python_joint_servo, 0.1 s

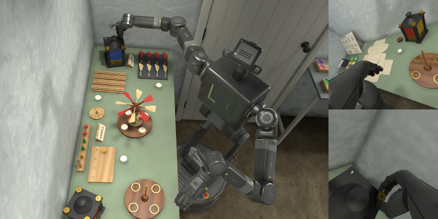R joints 101 120 -104 68 53 -66 67, 26 -867 179, 0 0 -100, -31 -95 0, 15, tips 14 32 124, 24 62 125, 6 62 124, -9 40 59, -21 39 54. L joints 56 39 -37 116 43 -103 45, 483 203 286, 0 0 -100, -100 0 0, 96, tips 15 12 123, 21 -106 124, 4 -106 125, -13 -107 122, -28 -104 102. Torso joints 362. Base. Camera 939 374 1521, -45 -37 -81, -74 67 10
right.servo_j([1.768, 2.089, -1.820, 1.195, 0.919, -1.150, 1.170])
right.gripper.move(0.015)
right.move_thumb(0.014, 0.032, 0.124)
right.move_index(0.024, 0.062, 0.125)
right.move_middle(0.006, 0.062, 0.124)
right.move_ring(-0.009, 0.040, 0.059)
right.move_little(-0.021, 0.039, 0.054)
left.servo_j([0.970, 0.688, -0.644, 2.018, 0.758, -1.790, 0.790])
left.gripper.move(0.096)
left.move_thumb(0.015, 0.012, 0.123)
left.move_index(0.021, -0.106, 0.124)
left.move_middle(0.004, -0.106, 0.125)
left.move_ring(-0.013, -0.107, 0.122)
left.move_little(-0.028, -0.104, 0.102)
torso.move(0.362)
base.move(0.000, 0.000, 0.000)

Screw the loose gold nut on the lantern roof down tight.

right.servo_j([1.792, 1.917, -1.888, 1.012, 0.916, -1.416, 1.591])
right.gripper.move(0.000)
right.move_thumb(0.017, 0.045, 0.120)
right.move_index(0.022, 0.055, 0.123)
right.move_middle(0.006, 0.057, 0.122)
right.move_ring(-0.010, 0.040, 0.058)
right.move_little(-0.021, 0.040, 0.052)
left.servo_j([0.971, 0.687, -0.643, 2.018, 0.759, -1.792, 0.790])
